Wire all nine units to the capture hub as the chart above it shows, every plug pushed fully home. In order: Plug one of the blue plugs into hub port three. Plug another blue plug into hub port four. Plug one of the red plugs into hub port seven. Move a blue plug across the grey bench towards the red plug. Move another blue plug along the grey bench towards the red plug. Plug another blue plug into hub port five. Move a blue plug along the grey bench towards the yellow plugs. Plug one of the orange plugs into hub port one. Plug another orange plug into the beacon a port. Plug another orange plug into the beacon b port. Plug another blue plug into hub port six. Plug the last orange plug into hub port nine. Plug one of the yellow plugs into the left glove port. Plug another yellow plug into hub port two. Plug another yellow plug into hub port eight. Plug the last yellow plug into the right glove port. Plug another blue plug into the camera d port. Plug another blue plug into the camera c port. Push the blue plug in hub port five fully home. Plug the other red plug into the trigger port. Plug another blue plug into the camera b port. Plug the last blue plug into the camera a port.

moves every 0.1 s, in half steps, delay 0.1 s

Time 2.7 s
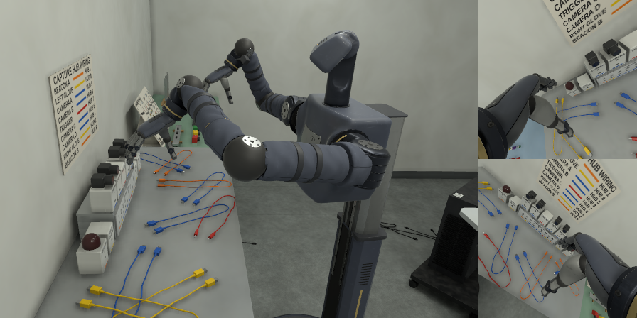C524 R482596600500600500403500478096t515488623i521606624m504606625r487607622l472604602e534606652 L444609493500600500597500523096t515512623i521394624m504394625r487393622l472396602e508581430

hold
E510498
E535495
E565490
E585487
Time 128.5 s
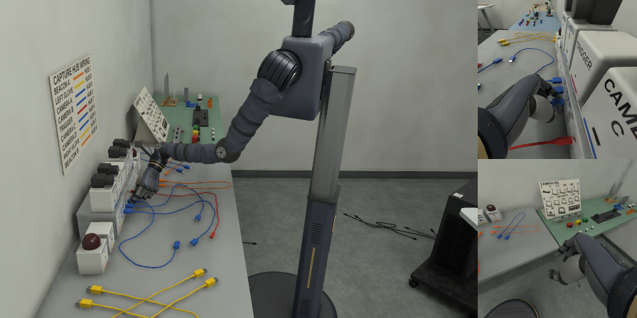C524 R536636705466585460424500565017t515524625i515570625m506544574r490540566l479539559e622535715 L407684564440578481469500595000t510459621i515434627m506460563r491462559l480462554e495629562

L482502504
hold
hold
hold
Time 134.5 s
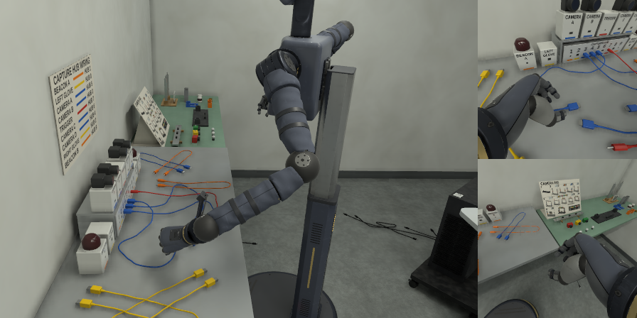C524 R536636705466585460424500565017t515524625i515570625m506544574r490540566l479539559e622536715 L459683496498579562600500503016t514475624i515432625m507456574r490460566l478461560e549609487

L496520542500510500500
L496526536500512500500
L498530524
L500526513500502500500
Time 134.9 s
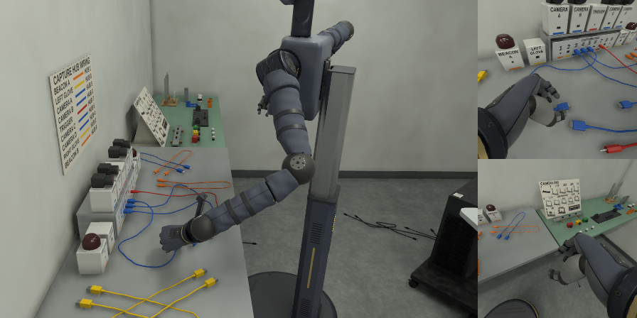C524 R536636706466585460424500565017t515524625i515570625m506544574r490540566l479539559e622535715 L458688505503579562600500495016t514475624i515432625m507456574r490460566l478461560e547611489

L502520506
L501514502
L500512500
L500508500
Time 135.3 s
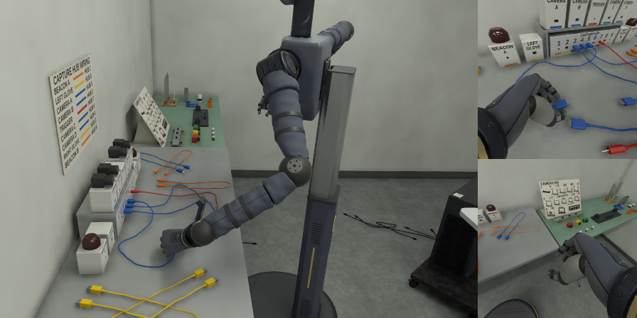C524 R536636705466585460424500565017t515524625i515570625m506544574r490540566l479539559e622535715 L458692506503579562600500495016t514475624i515432625m507456574r490460566l478461560e545614491

hold
L500504500
Lt500496500i501503500
Lt500490498i501508498m500500497r500500497l501499498
Lt501482496i502516496
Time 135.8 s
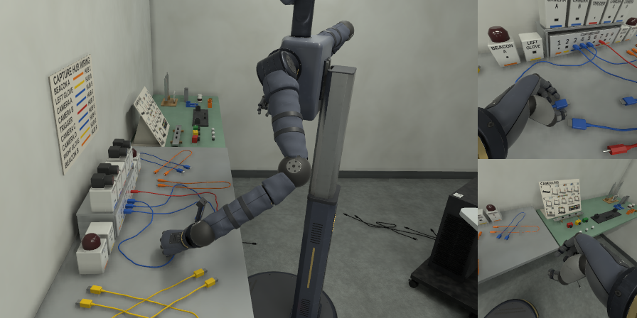C524 R536636705466585460424500565017t515524625i515570625m506544574r490540566l479539559e622535715 L458692506503579562600500495015t516475624i516433625m507456574r490460566l478461559e545615492

Lt502471489i504526489m500500497r500500497l501500497
Lt502470487i505528487m500500497r500500497l500500497
Lt503468484i506530484m500500497r500500497
Lt502475489i505524489m500500497r500500497l501499498
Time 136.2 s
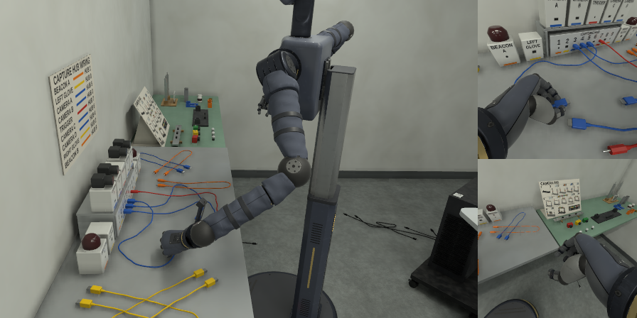C524 R536636705466585460424500565017t515524625i515570625m506544574r490540566l479539559e622536715 L458693506503579562600500495003t517466623i516440623m507456570r490460562l479461556e545615492

Lt500483494i503517494m500500497r500500497l501499498
Lt499489496i502512496m500500497l500499498
Lm500500497r500499497l500500498
Lt501484494i503516494m500500497l500500498
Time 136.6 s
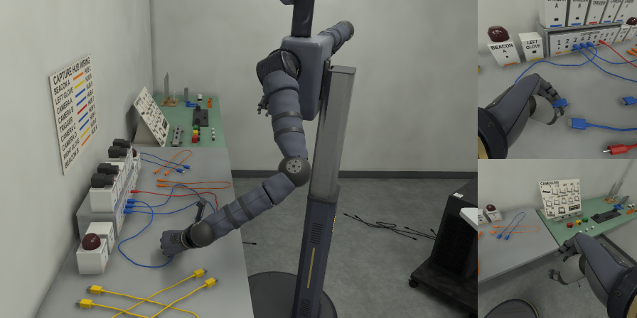C524 R536636706466585460424500565017t515524625i515570625m506544574r490540566l479539559e622535715 L458693506503579562600500495004t516467623i516439624m507456566r490460559l479460553e545615492

Lt500487496i502512496m500500497r500499498l500499498
Lt500485495i502515495m500499498r500499499
Lt500485496
Lt501480494i503519493r499499499
Lt501476491i504523490r499499499
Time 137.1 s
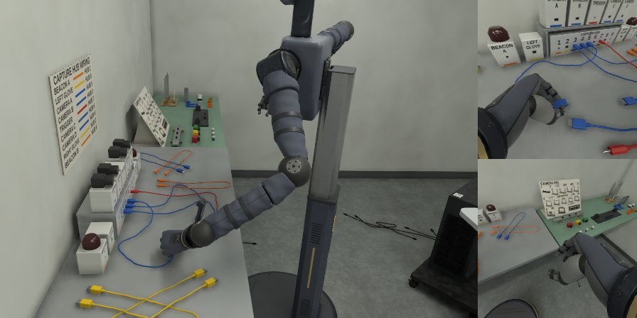C524 R536636706466585460424500565017t515524625i515570625m506544574r490540566l479539559e622535715 L458693506503579562600500495005t516467623i516439624m507455563r490458557l478459551e545615492

Lt502472488i505527488
Lt503469485i505530484r500499500
Lt504466482i502533481
Lt504464481i505535480
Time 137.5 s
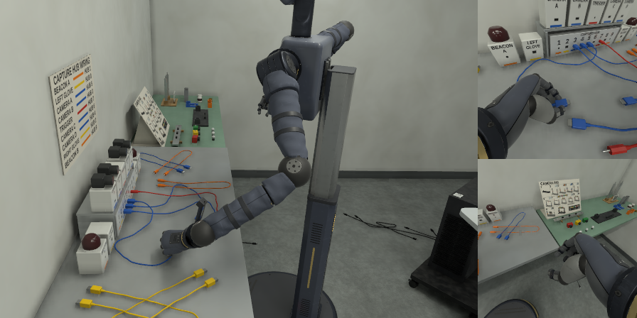C524 R536636706466585460424500565017t515524625i515570625m506544574r490540566l479539559e622535715 L458693506503579562600500495004t516466623i517440624m507455563r490458556l478459551e545615492

Lt505464481
Li507534480
hold
Lm498505501r500504502l502503503
hold
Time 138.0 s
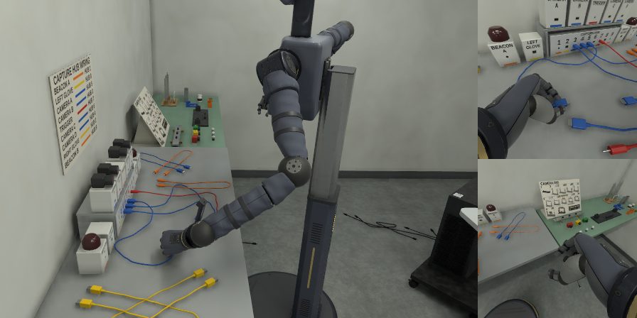C524 R536636705466585460424500565017t515524625i515570625m506544574r490540566l479539559e622535715 L458693506503579562600500495003t517466623i516440624m507455563r490457556l478459551e545615492

Lr500504502
Lm500501500
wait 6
L500498500
L500492500
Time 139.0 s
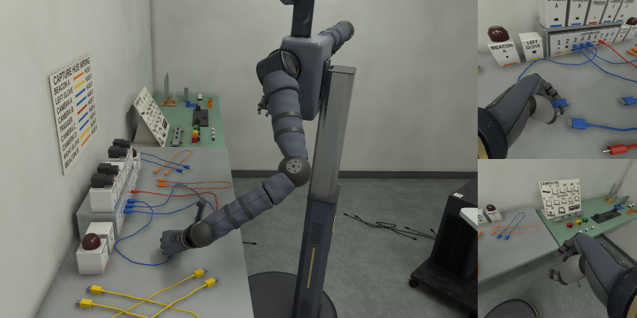C524 R536636706466585460424500565017t515524625i515570625m506544574r490540566l479539559e622535715 L458693506503579562600500495001t517466623i516440624m506460564r490462559l480462554e545615492

L498486501
L500480500
L513472500500504500500
L525466497499510503500
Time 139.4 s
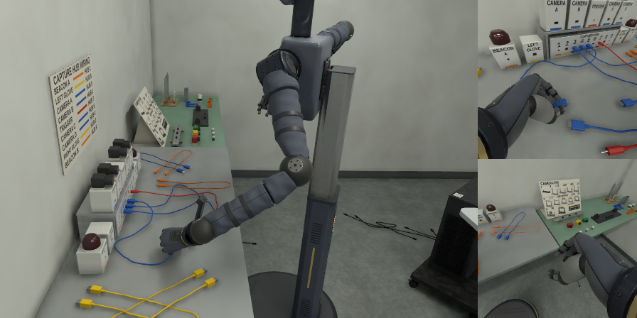C524 R536636705466585460424500565017t515524625i515570625m506544574r490540566l479539559e622535715 L458690506503579562600500495001t516466623i516440624m506460564r490462559l480462554e546613491

L537474495498518505500
L545484494498526507500
L550492492498532507500e509486488
L554496491498536505500
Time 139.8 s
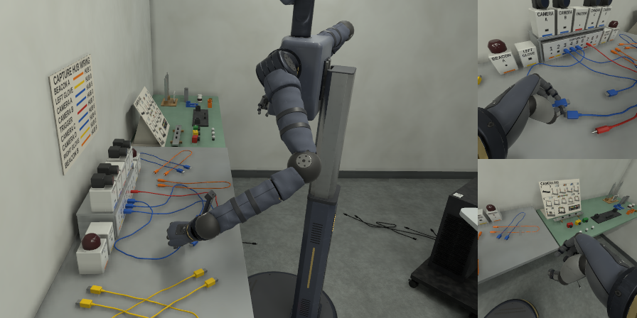C524 R536636705466585460424500565017t515524625i515570625m506544574r490540566l479539559e622535715 L466684505508580559598503482001t516466623i516440624m506460564r490462559l480462554e551609488

L555496488499536503500
L552494485501536502500
L551494483502536499500
L550494484501536496500
